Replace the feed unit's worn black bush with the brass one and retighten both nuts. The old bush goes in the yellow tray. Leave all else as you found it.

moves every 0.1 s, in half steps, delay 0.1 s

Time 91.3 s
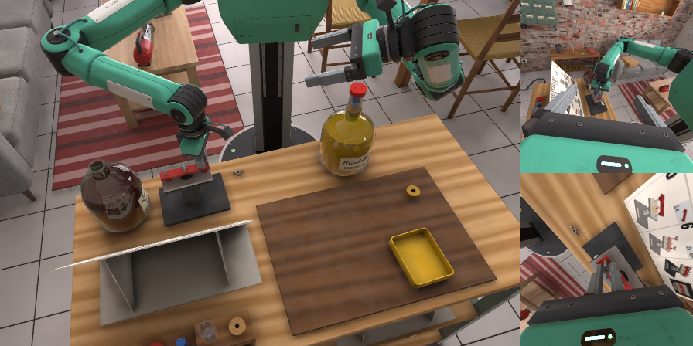C553 R455701412500600500507500400014e374640458 L521613404408536516518503598110e610660447

R500494502500378500500e502490498
R500492502500386502500
R501496504500428502500
R501498504
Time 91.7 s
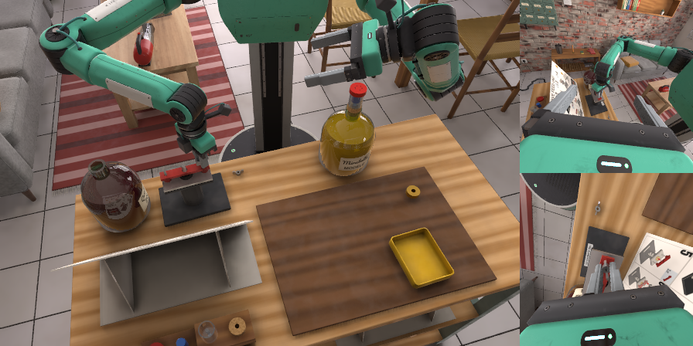C553 R455700412500600500579500438014e374638457 L521613404408536516518503598110e610660447

R500498502500496500500
hold
hold
R500480502
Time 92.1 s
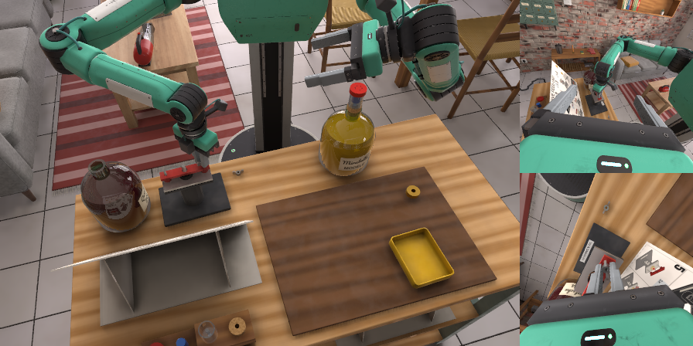C553 R455700412500600500582500442014e374638458 L521613404408536516518503598110e610660447

R505460503
R525450511500506500500
R547456518500512500500
R574474528500518500500
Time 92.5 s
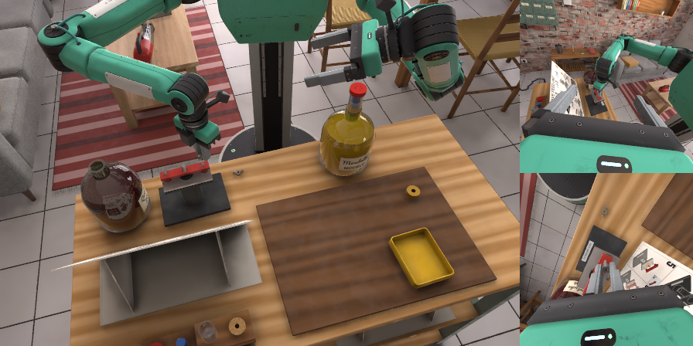C553 R460691414500600500579500439014e376635455 L521613404408536516518503598110e610660447

R592496532500524500500
R585538530500528500500e560516456
R565574524500528500500
R548596520500526498500
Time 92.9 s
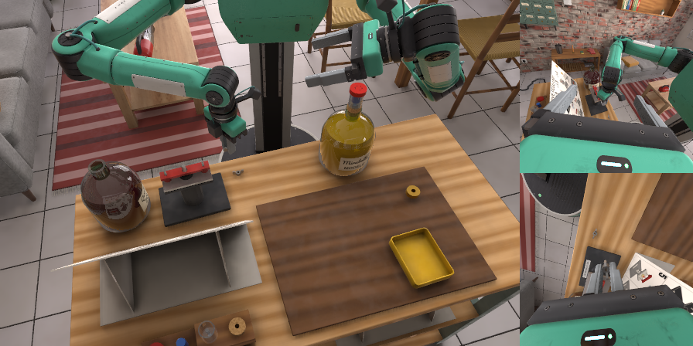C553 R477698419499600500566501425014e388638446 L521613404408536516518503598110e610660446

R539602518500524498500
R537604516500524498500
R537604516498524500500
R536598514498522500500
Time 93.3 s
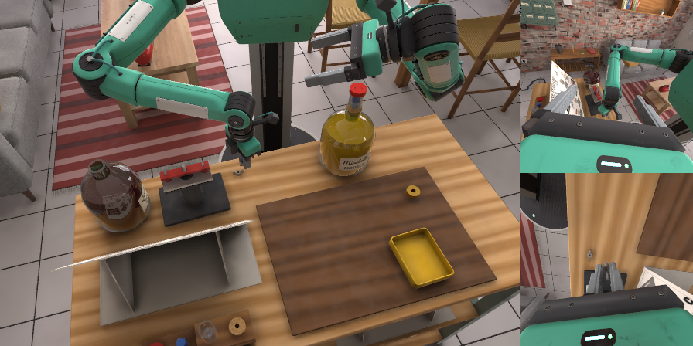C553 R485721423500600500551501414014e396651444 L521613404408536516518503598110e610660446

R532592513500520500500
R519576510500512498500
R505556505
R498534502
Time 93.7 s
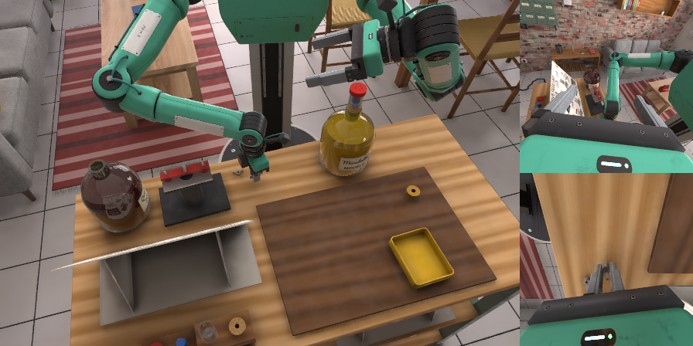C553 R490737424500600501542501409014e401661444 L521613404408536516518503598110e610660446

R498520502
R500510502
R500502502
hold
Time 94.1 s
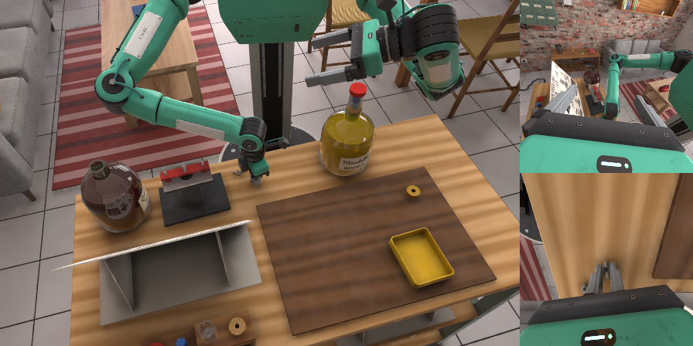C553 R490740424500600500543500410014e401662444 L521613404408536516518503598110e610660446

hold
R498500502500500500510
R498500502500500500503
R500498502500500500511
hold
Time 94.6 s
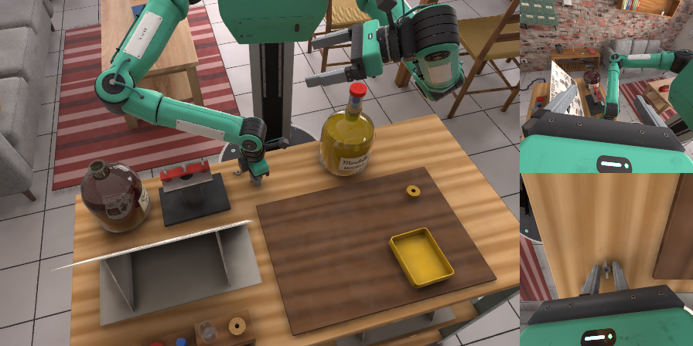C553 R490740424500600500543500410017e401663444 L521613404408536516518503598110e610660446

hold
R498496502
R498486502
R498466500
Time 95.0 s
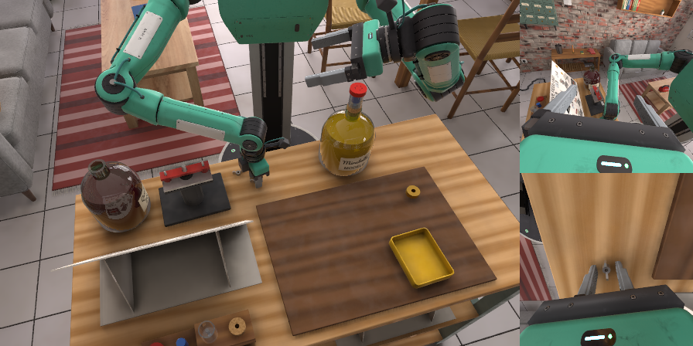C553 R490740424500600500543500410035e401662444 L521613404408536516518503598110e610660446

R491446498500502498500
R480430494503504493500
R463422490505504487503e447458518
R449416485506504482500
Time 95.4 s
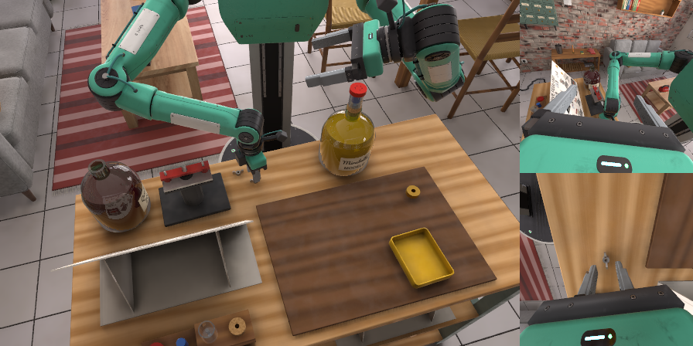C553 R487728423503600501541500409035e394655446 L521613404408536516518503598110e610660447

R445414484506506480500
R445414484506506480500
R445412482506506480503
R445412482508506482500
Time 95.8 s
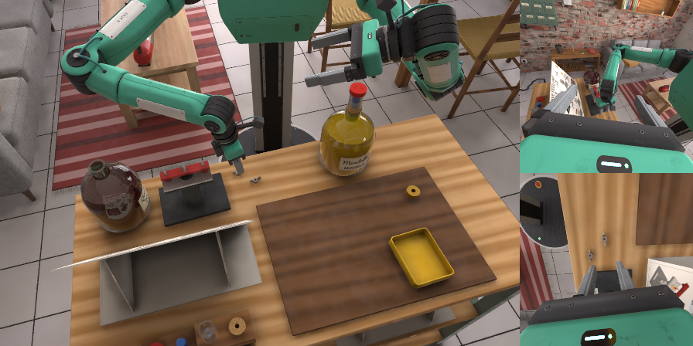C553 R475710419518598505537498407041e378647455 L521613404408536516518503598110e610660447

R443414482508506482500
R440416481508506480500
R436438480509506477505
R429474477511506477500
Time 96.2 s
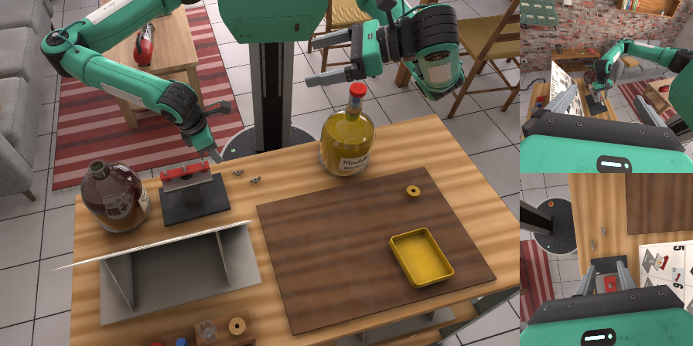C553 R463692415532594509533498406046e367643465 L521613404408536516518503598110e610660447

R434506480510506479500
R452524486507504484500
R474524494
R491512498502502498500
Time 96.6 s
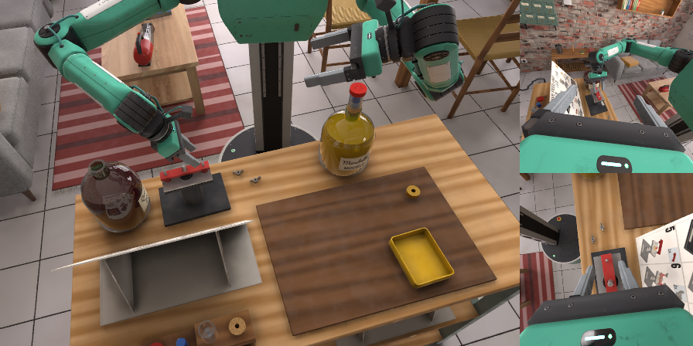C553 R450693410546588514529500404046e362645472 L520613404408536516518503598110e610660447

hold
hold
hold
hold
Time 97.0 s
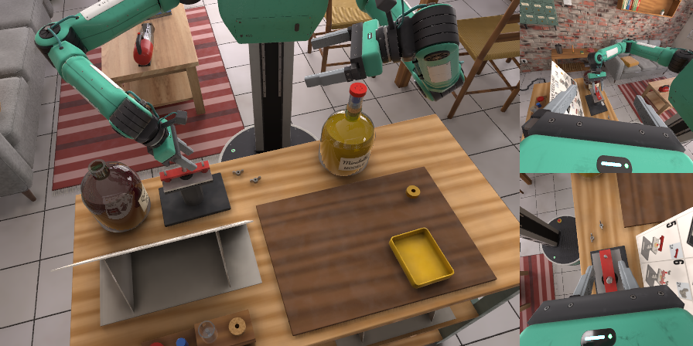C553 R450694410546588514529500404046e362646472 L521613404408536516518503598110e610660447

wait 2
R503512503
R503528503500498500500e505506495
R503534503
R502532502
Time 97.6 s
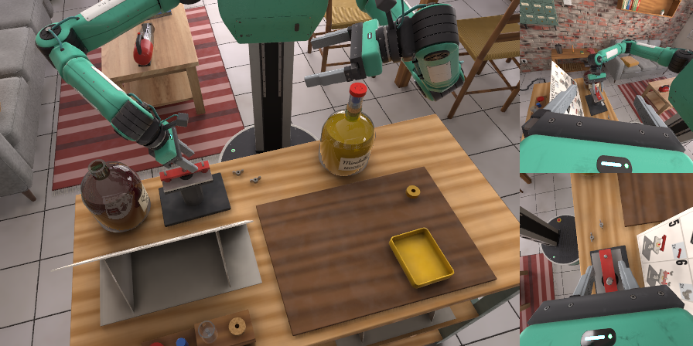C553 R450698410546588514529500404046e362647472 L521613404408536516518503598110e610660447

R501530504
R501526504
R500516502
hold
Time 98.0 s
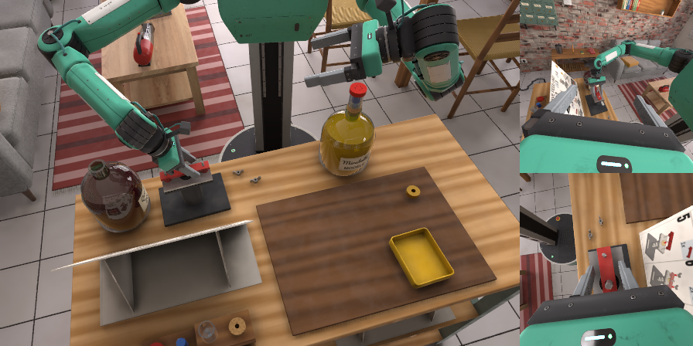C553 R450705410546588515529500404046e363649472 L521613404408536516518503598110e610660447

hold
R500498502498500500460
R500498502498500500460
R501498504500500500467
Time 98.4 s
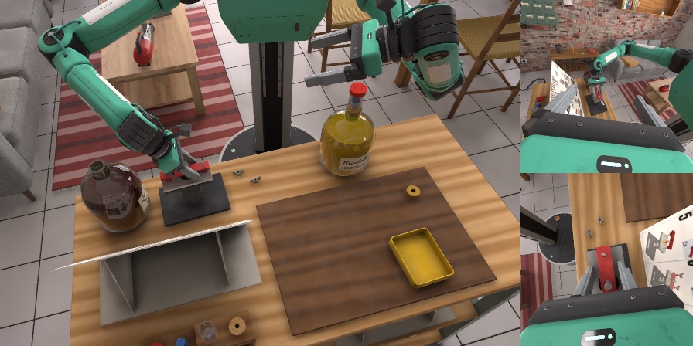C553 R450705410546588514529500404026e362649472 L521613404408536516518503598110e610660447

hold
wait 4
R502486502
R502472502
R502460502
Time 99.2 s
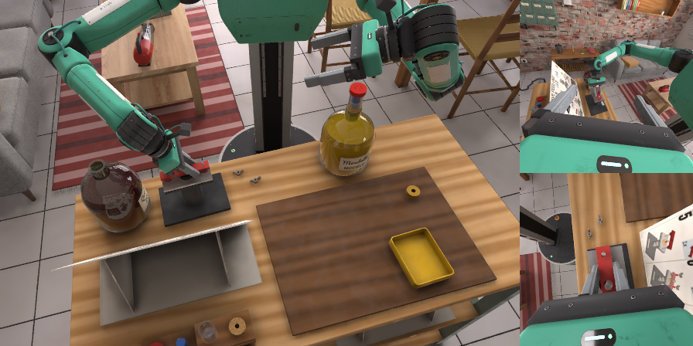C553 R450704410546588514529500404026e362648472 L521613404408536516518503598110e610660447

R500454502
R500448502
R500446500
R487444489
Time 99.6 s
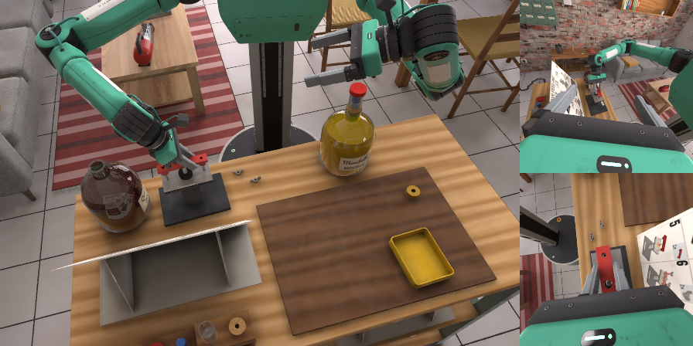C553 R450695410546588514529500404026e362645472 L521613404408536516518503598110e610660447

R468446477
R445454459
R429464449e504482491
R421468442e507480486
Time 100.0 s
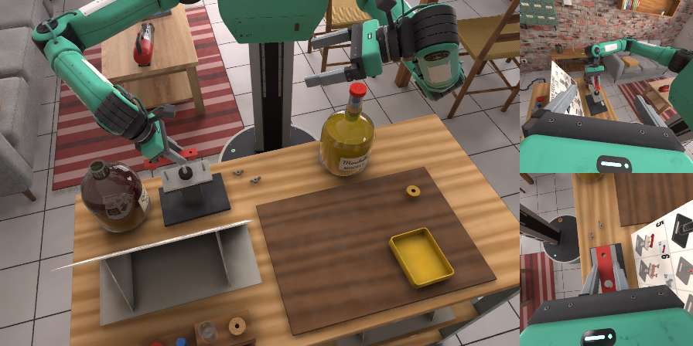C553 R441685403546588514530500404026e362641472 L521613404408536516518503598110e610660447

R421466442
R425468443
R430468446
R441474456
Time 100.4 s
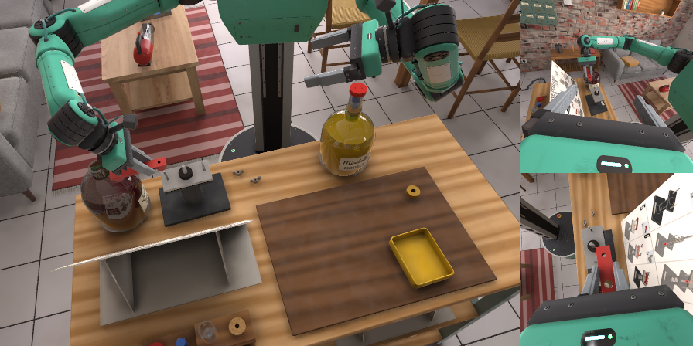C553 R425679390546587514530500405026e364638468 L520613404408536516518503598110e610660446

R456480469
R478488485
hold
hold
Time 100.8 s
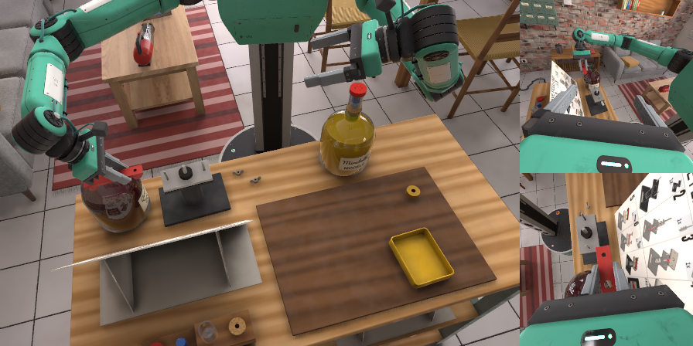C553 R417676384546587514530500404026e366637466 L520613404408536516518503598110e610660446

R501496504
hold
L497500503502500500500
L480506501505498497500
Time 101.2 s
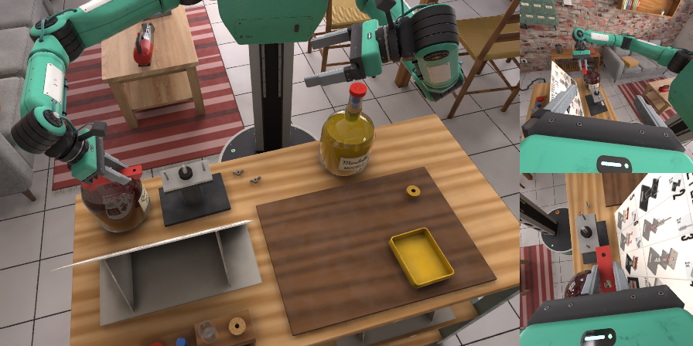C553 R416676384546588514530500404026e365637466 L520613404408536516518503598110e610660446

L459516499510494491500
L436526498515492486500
L414534501520490481500e465476479
L394544504521486477500e455468475
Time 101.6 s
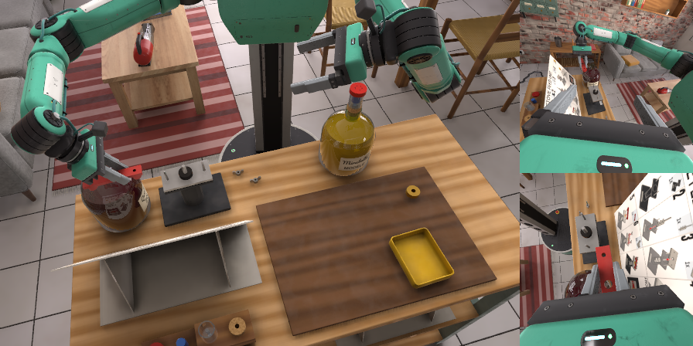C553 R417676384546588514530500404026e365637466 L510617403411542516514493599110e604657443

L382556506522482472500e449464473
L373570511523478468500e438462471
L370580515521474466500e432460472
L371590521517470465500e429456475
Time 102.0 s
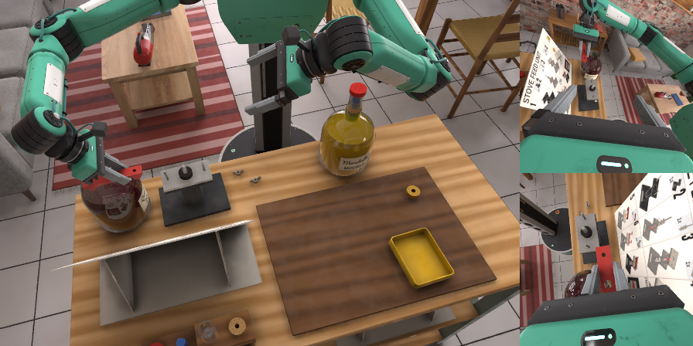C553 R416676384546588514530500404026e365637466 L483631404419558513497474597110e592649437

L379600526512468464500e425452478
L389604527507466466500e426446482
L403606524501466469500e425444486
L419608521497466470500e422448491
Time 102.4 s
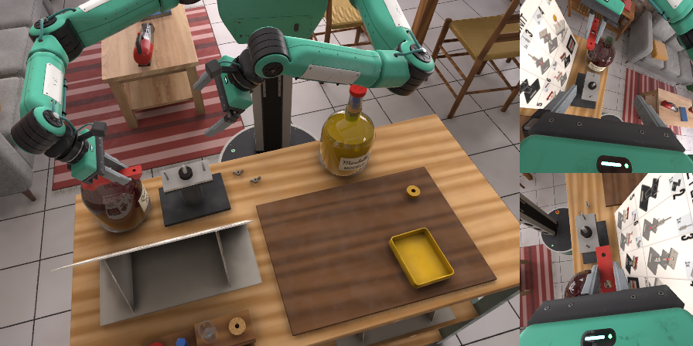C553 R416676384546588514530500404026e365637466 L458653408435576501467471590110e576638433

L438606514492466473500e425452495
L453600511487468478500e430454500
L468588503486472483500e439452504
L479578499485476487500e440458506
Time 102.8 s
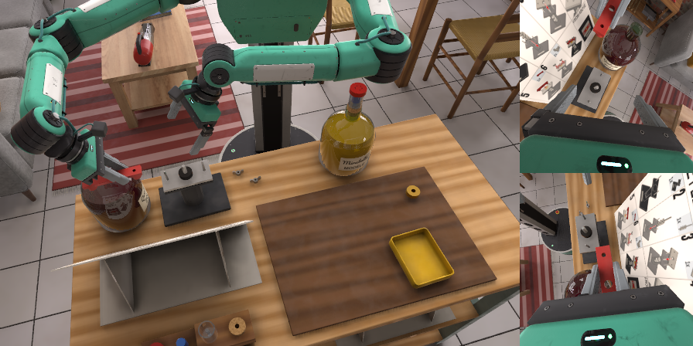C553 R416676384546588514530500404026e365637466 L445675410452586483443484580110e562627433

L488566494485480489500e450470507
L497550495486484491500e459474507
L501538494488488494500e469478507
L501526496491492496500e475486506
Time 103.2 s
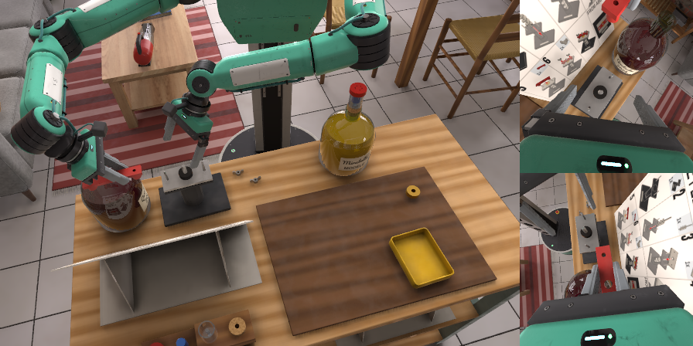C553 R416676384546588514530500404026e366637466 L442689408462587468431497572110e553621434

L503514497e484492504
hold
hold
L503498503
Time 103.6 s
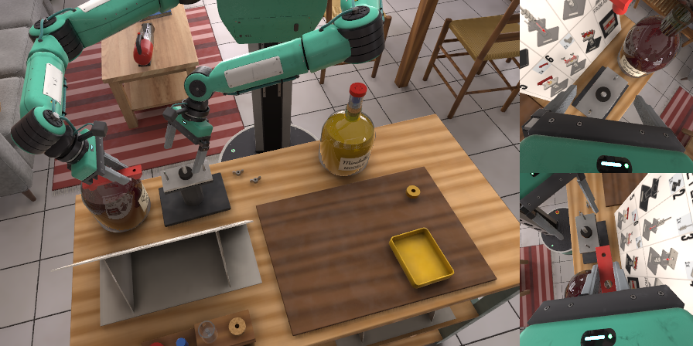C553 R416676384546588514530500404026e366637466 L442692407464586465429500571110e551619435

hold
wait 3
L503496505
hold
L503496503498500500500
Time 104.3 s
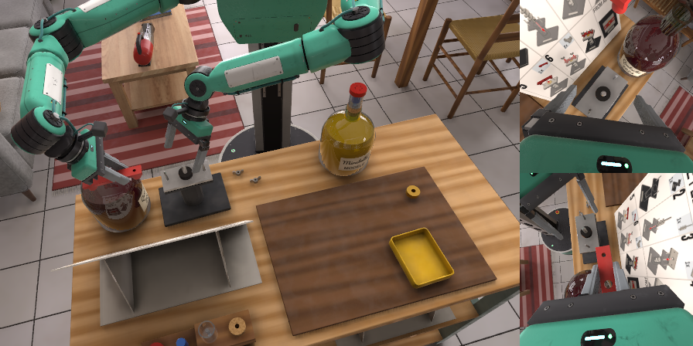C553 R416676384546588514530500404026e366637466 L442692408464586465429500571110e551619435

hold
hold
L502506500500500500474
L502516498500500500460
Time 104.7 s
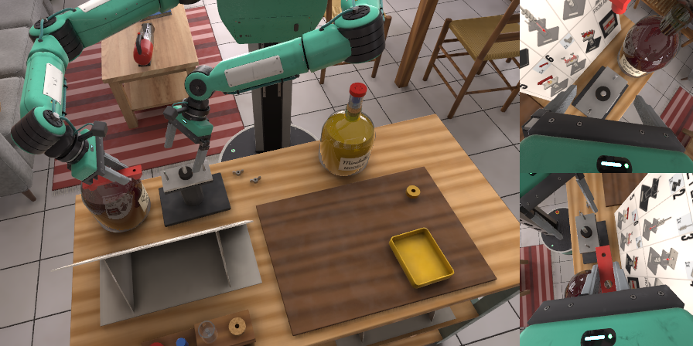C553 R416676384546588514530500404026e365637466 L442692407464586464429500571109e551619435

R502496502 L501524496500500500460
L501528496500500500467
L502532498
L502536500
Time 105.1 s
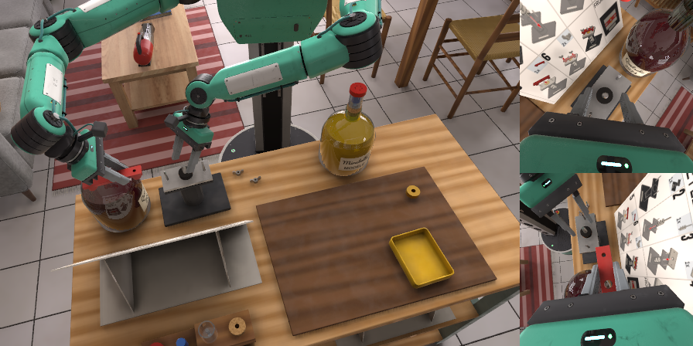C553 R416676384546588514530500404026e366637466 L442699406464586464429500571054e550624435

L503538503
L503534503
L503520503
hold
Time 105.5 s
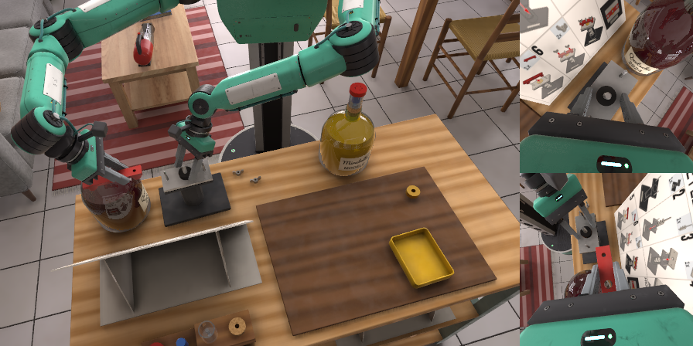C553 R416676384546588514530500404026e366637466 L442706406464586464429500571054e549628434

hold
L502496502500500500460
L502498502500500500460
L502498502500500500460
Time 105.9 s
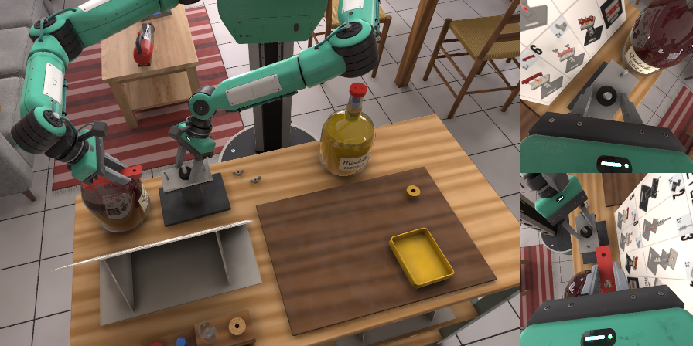C553 R416676384546588514530500404026e366637466 L442706406464586464429500571037e549628434

L503498503498500500490
L503498503498500500490
L501498504500500500490
hold
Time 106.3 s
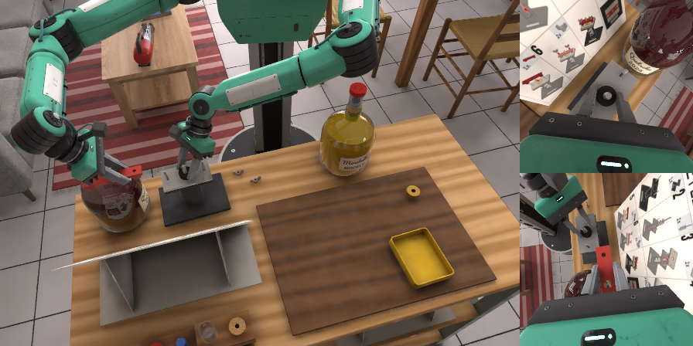C553 R416676384546588514530500404026e366637466 L442706406464586464429500571037e549628434

hold
L502498502
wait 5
L502498500
hold
L502498502
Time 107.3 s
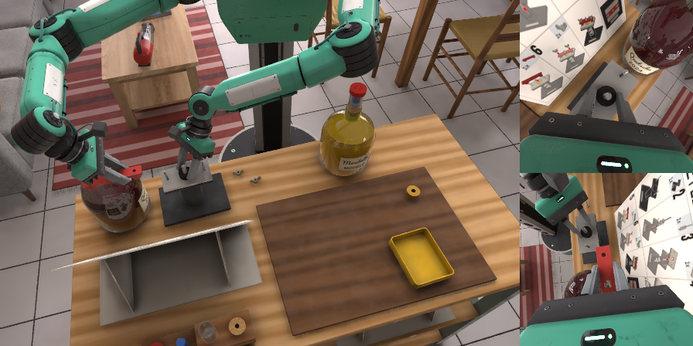C553 R416676384546588514530500404026e366637466 L442706406464586464429500571037e549628434

hold
L502496502
L502486502
L502472502
L502454502
L504442501
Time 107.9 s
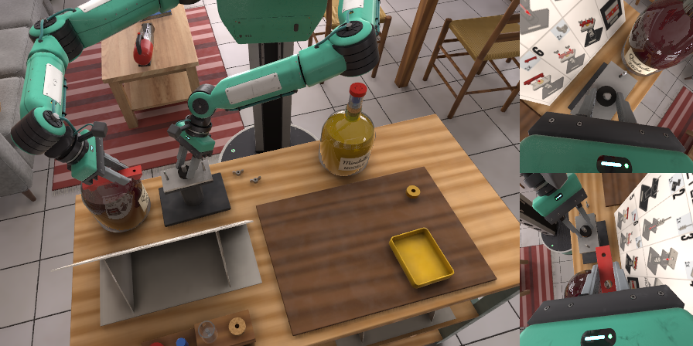C553 R416676384546588514530500404026e366637466 L442702406464586464429500571037e550625434

L507432503e507460503
L514432499500498500500
L548452487502492500500
L586480474504486499500
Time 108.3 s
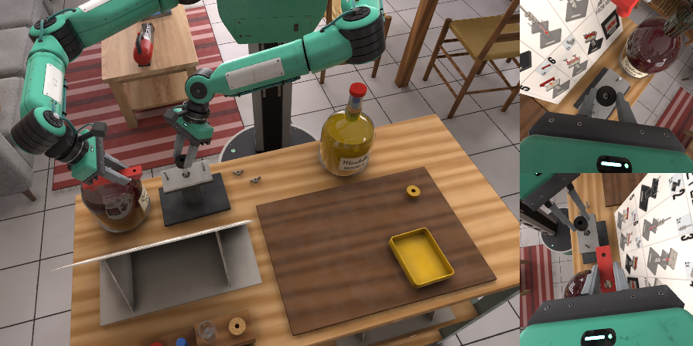C553 R416676384546588514530500405026e366637466 L444689405465586464428500570037e555617435

L607494465504482499500
L613500464503480497500
L611504466502480498500e579492503
L609508467502482498500e575494505
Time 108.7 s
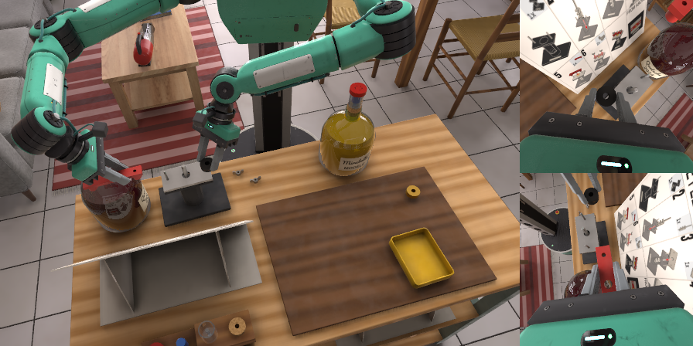C553 R417676384546588514530500405026e366637466 L467689397471588462420499560037e573615434

L607514465502482498500e571504506
L609518465502480498500e572510508
L609524467502480498500e570514511
L609524467502482500500e567512513
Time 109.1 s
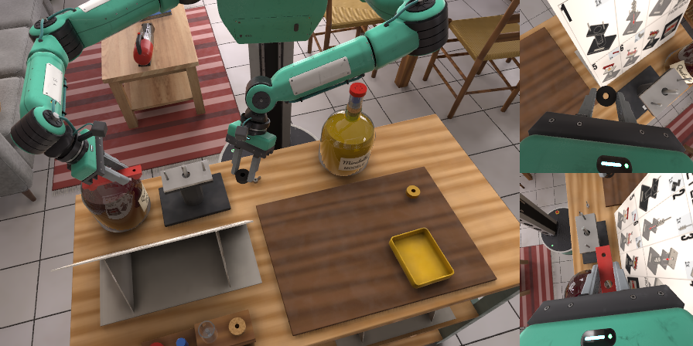C553 R416676384546588514530500404026e366637466 L489692390477588459412500548037e589616436

L609524467502482500500e565512516
L607522465500480498500e561514517
L607524467500480498500e557516518
L607524467500482498500e553514519
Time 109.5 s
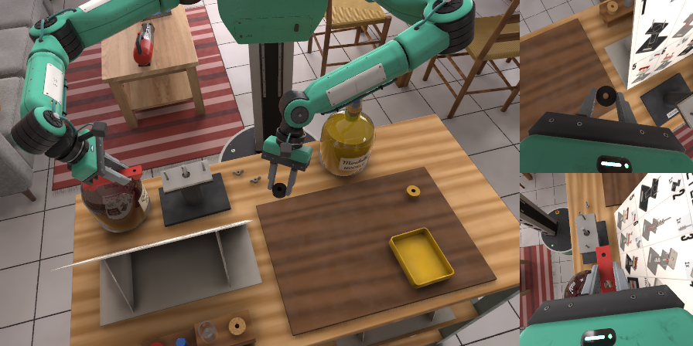C553 R417676384546588514530500404026e365637466 L512698382484589457406500535037e603618440

L607524465500482500500e554518520
L609526465500480500500e550516521
L607524467498480498500
L605522468498480498500
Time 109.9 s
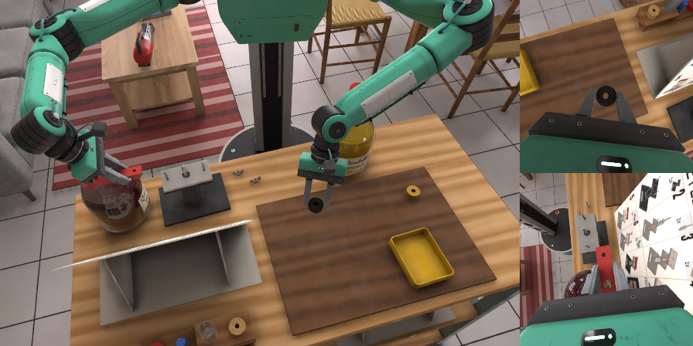C553 R417676384546588514530500404026e365637466 L535704375490589456402500521037e615621445

L607524467498482498500
L609524467498482500500e538516522
L609524467498480500500e531518518
L607522467496480501500e529516518
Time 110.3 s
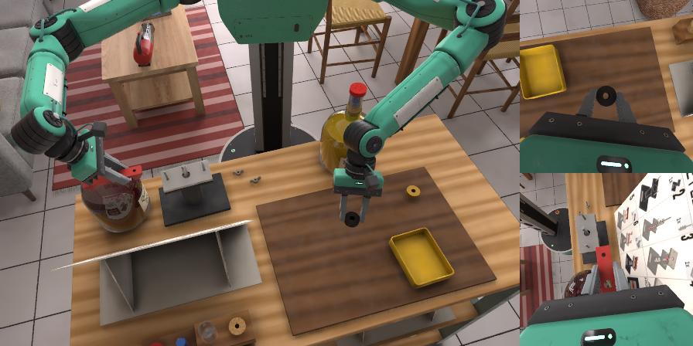C553 R417676384546588514530500404026e365637466 L558710367497588454400500508037e624625451

L607524467496482499500
L605524468496482499500
L605522468496482499500
L605522468496482501500
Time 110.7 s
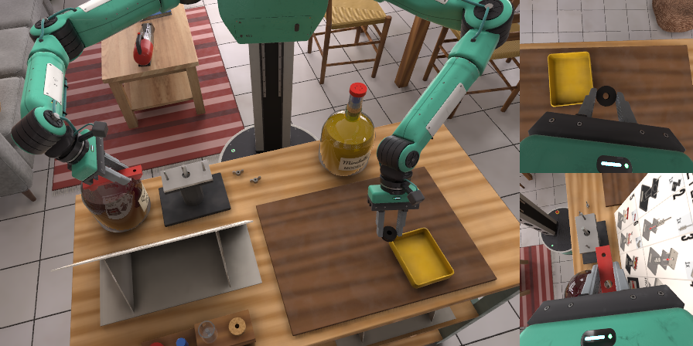C553 R417676384546588514530500404026e365637466 L580715359504587452400501494037e630629455

L592520473496484501500e505518505
L573514479496486501500
L542506488498492498500
hold
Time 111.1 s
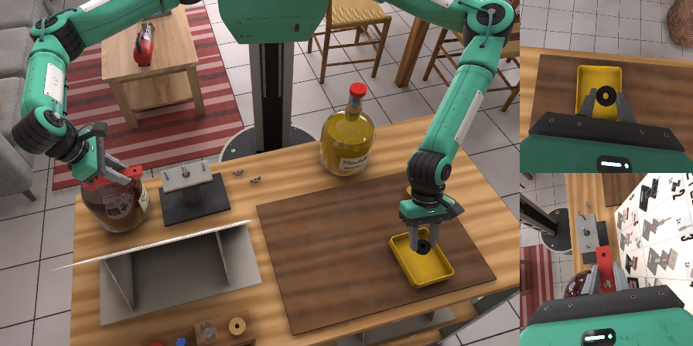C553 R417676384546588514530500404026e365637466 L599720354509586450402500482037e632632456

hold
L499496504
hold
hold
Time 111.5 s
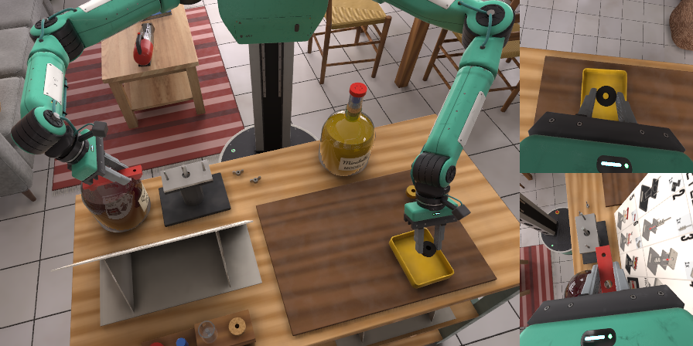C553 R417676384546588514530500404026e365637466 L599720353509586450402500482037e632632456

hold
hold
hold
L498498502
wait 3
L501516504
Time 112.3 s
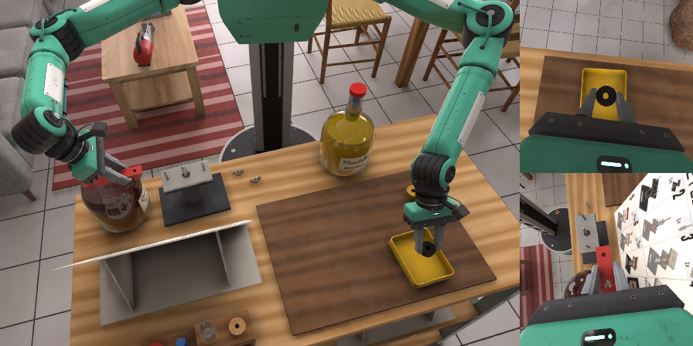C553 R417676384546588514530500404026e365637466 L599720353509586450402500482037e631632456

L501536504
L500548502
L500546502
L499534504
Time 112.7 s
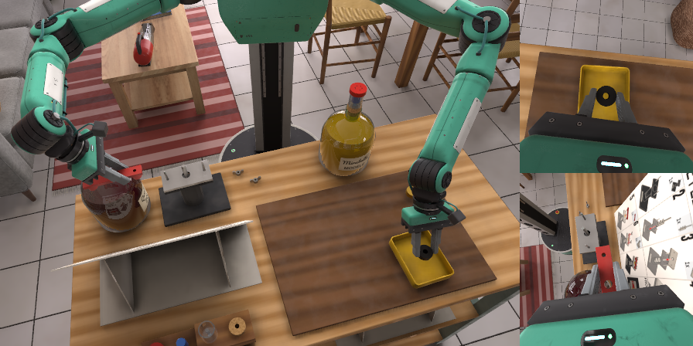C553 R417676384546588514530500404026e365637466 L599728353509586450402500482037e629637454

L499522504
L501514504
L501512504
L500506502
